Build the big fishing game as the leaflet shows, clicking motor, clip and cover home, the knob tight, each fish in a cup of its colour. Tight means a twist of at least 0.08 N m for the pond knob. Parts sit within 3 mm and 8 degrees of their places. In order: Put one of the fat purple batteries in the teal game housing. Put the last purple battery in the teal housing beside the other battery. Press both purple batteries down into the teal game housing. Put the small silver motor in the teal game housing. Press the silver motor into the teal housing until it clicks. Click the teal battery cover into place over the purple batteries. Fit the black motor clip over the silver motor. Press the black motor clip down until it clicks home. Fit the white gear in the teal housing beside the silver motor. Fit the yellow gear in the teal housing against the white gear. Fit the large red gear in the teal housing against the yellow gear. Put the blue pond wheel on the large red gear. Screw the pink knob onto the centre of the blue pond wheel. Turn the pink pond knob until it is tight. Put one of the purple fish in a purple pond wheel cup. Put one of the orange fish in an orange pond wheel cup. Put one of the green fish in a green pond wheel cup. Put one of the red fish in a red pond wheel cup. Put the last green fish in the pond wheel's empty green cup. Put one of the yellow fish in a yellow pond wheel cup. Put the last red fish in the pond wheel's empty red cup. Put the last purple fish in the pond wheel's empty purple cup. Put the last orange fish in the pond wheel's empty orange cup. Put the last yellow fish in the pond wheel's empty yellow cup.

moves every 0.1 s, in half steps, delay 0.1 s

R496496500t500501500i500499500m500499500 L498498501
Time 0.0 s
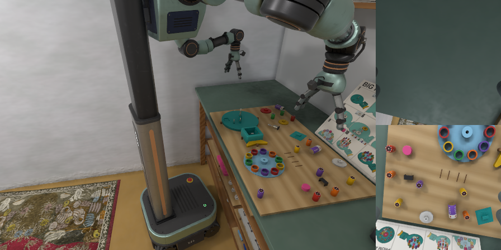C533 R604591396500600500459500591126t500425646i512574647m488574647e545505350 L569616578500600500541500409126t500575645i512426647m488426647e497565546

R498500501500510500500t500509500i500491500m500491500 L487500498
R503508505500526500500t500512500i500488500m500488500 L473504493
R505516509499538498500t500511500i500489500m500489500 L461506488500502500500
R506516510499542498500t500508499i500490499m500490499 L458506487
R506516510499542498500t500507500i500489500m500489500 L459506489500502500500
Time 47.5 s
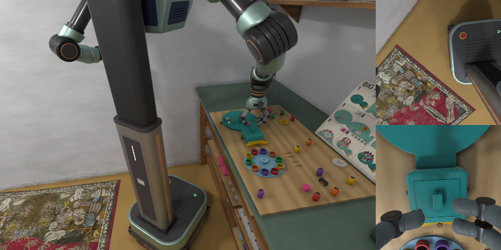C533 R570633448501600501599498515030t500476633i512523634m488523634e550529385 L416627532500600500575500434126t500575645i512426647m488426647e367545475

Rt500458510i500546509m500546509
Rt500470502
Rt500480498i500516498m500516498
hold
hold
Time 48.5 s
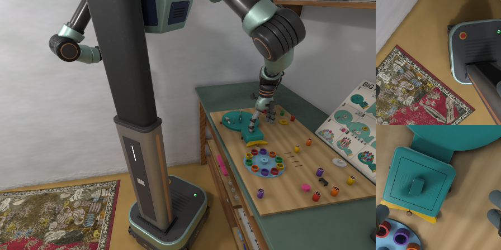C533 R582633447500600500572500569106t500438646i512561647m488561647e557527388 L417627532500600500575500434126t500575645i512426647m488426647e367545475

R561500494500406500500t500505500i500489500m500489500
R560500495500406500500t500505500i500488500m500488500
R560500495499406498500t500506500i500487500m500487500
R560500495499408498500t500508500i500488500m500488500
R560502495500408500500t500508500i500488500m500488500
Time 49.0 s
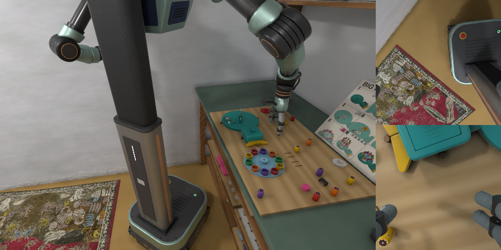C533 R599634446500600500496500600079t500447646i512544646m488543646e562528393 L417627532500600500575500434126t500575645i512426647m488426647e367545475

R554514497500410500500t500509500i500488500m500488500
R545526497502410499500t500509500i500488500m500488500
R529524497502432499500t500509500i500488500m500488500
R512512497499466498500t500509500i500495500m500495500
Rt500512500i500495500m500495500
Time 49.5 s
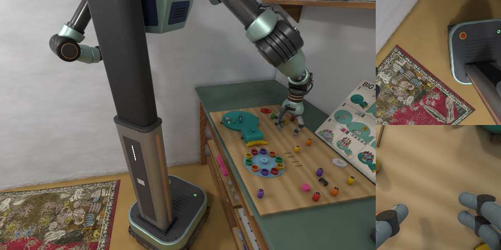C533 R608638445499600501439499579052t500459646i512529647m488528647e561535399 L417627532500600500575500434126t500575645i512426647m488426647e367545475

Rt500512500i500496500m500497500
Rt500512500
R498498501t500503499i500496499m500496499 B498499499
Rt500502500i500499500m500499500 B492493497
Rt500503499i500498500m500499500 B482483494
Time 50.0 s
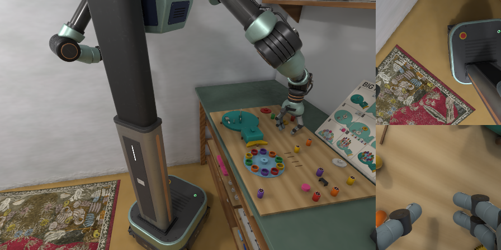C533 R609638443500600500438500579034t500472645i512523646m488523646e561535397 L417628532500600500574500433126t500575645i512426647m488426647e367545474

Rt500508498i500496499m500497499 B472473490
Rt500501500i500500501m500500501 B464465487
Rt500500501m500501501 B457460485
Ri500503501m500502501 B453456484
B453456483
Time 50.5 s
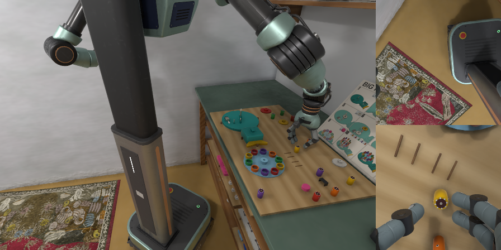C533 R612638414500600500441500581031t500475645i512523647m488523647e562535375 L424627510500600500572500430126t500575645i512426647m488426647e371544458

B456459484
B462464486
B469471489
B478479492
B488489495
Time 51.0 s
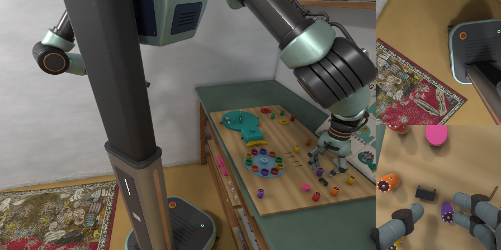C533 R615638377500600501446499584032t500475646i512524647m488524647e563535337 L432627482500600501568500427126t500575645i512426647m488426647e377545432

hold
hold
hold
hold
hold
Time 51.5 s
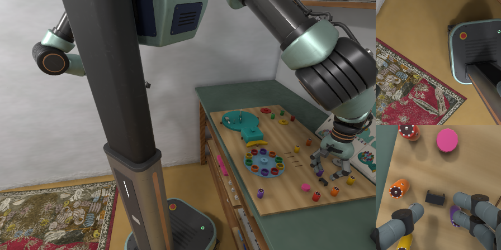C533 R615638377500600500446500584032t500475646i512524647m488524647e563535335 L432628483500600500568500426126t500575645i512426647m488426647e377545431

hold
hold
hold
hold
R497522499500496500500
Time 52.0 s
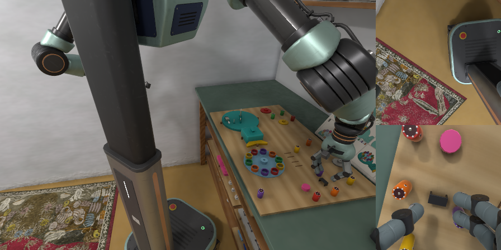C533 R615638376500600500446500584032t500475646i512524647m488524647e563535335 L432627482500600500568500426126t500575645i512426647m488426647e377545430

R497544495500494500500
R496544498500496500500
R497530499t500505500i500495500m500495500
R498518501i500494500m500494500
R498508501t500506500i500494500
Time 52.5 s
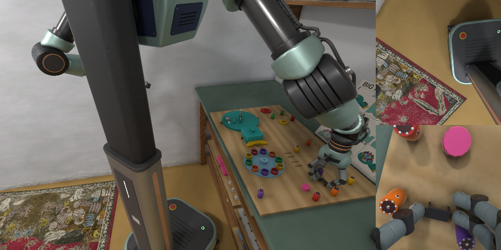C533 R614647375500600500444500583025t500478646i512521647m488521647e559543341 L432627482500600500568500426126t500575645i512426647m488426647e377545430

Rt500503499i500497499m500497499
Rt500506498i500496498m500495498
Rt500510496i500494497m500492497
Ri500494498m500491497
hold
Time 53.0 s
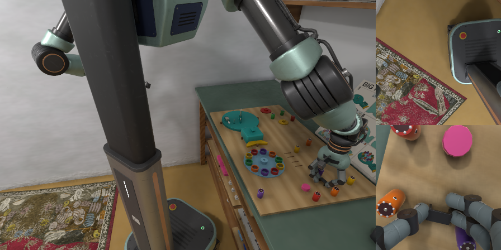C533 R614648375500600500444500583018t500482645i512515645m488520647e559544341 L432628482500600500568500426126t500575645i512426647m488426647e377545430

Rt500508497i500497499m500489496
R500494500
R500464500
R499434503500506500500i500499500
R498436520500540500500
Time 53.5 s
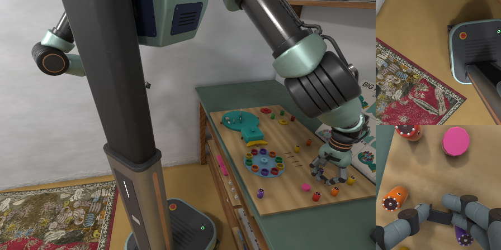C533 R615643375500600500444500583016t500483645i512511644m488520647e560541339 L432628482500600500568500426126t500575645i512426647m488426647e377545430

R495454540500576500500
R495464551500598500500
R496464553500600500500
R496464553500604500500
R496464553500604500500
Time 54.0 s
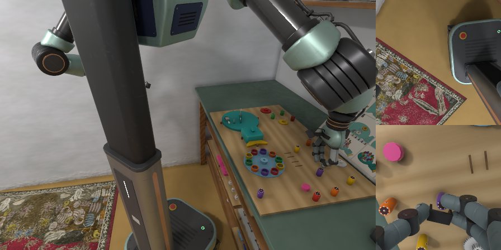C533 R614631387501600500521500598016t500483645i512511644m488520647e564536337 L432628482500600500568500426126t500575645i512426647m488426647e377545430

R496464553501608502500
R494464554501608502500
R494476554500606500500
R495488559500608500500
R494502561500608500500
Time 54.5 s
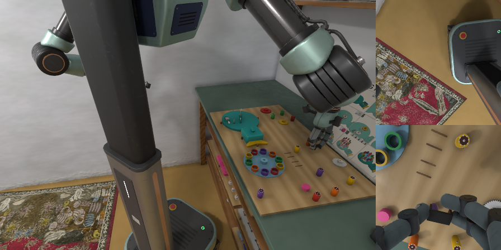C533 R613624400500600500588500547016t500483645i512511644m488520647e565540341 L432627482500600500568500426126t500575645i512426647m488426647e377545430

R495510559500602500500
R496508541499572498500
R498502517499532498500
hold
hold
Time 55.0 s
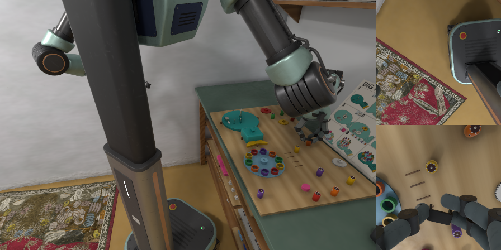C533 R612626410500600500599500487016t500483645i512511644m488520647e561550352 L432628482500600500568500426126t500575645i512426647m488426647e377545430

hold
hold
B500501502
B498504510
B494509523
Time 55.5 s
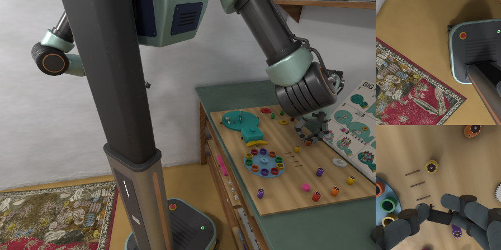C533 R612626412500600500599500489016t500483645i512511644m488520647e561550353 L431627482500600500569500427126t500575645i512426647m488426647e376545430

B490514537
B487520549
B485524559
B482527569
B480529575
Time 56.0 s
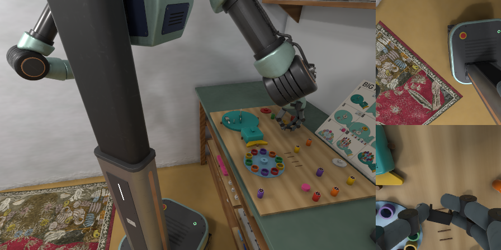C533 R599626435500600500600500504016t500483645i512511644m488520647e558550367 L409628477500600500579500439126t500575645i512426647m488426647e365545419

B479530578
B479530578
R498498497 B480528575
B481527572
B484524564
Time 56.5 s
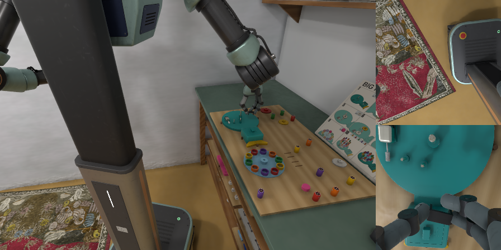C533 R567626471501600500595500531016t500483645i512511644m488520647e547550394 L374628459500600500593500463126t500575645i512426647m488426647e348545391

B487521554
B490517541
Rt500507498m500488496 B493511528
B496505515
hold
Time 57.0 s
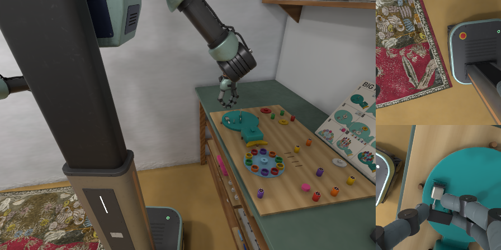C533 R545625487501600500589499546016t500482645i512511644m488520647e536550410 L356628444500600500598500478126t500575645i512426647m488426647e340545370

hold
hold
hold
Rt500506498i500501500
Ri500501501m500489497
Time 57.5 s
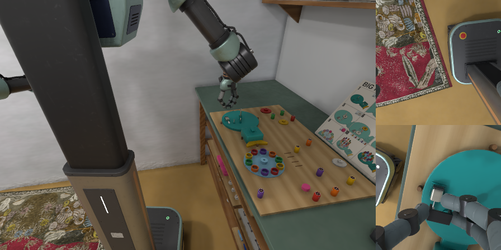C533 R546626487500600500589500546016t500482645i512511644m488520647e536550410 L357628444500600500598500478126t500575645i512426647m488426647e341545370

hold
hold
R499522498
R498542497t500505499m500490497
R496542498i500501500m500491497
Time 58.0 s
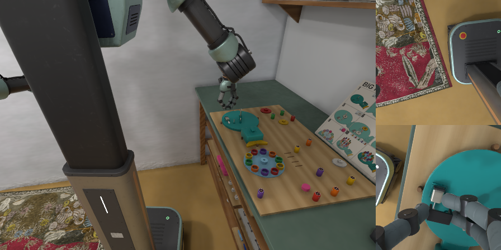C533 R545630487500600500589500546017t500482645i512512645m488520647e534552411 L357628444500600500598500478126t500575645i512426647m488426647e341545370

R499526498
R499514498t500504498m500492497
Rt500504499i500502501
Rt500503499m500493498
Rt500505498i500501500m500492497
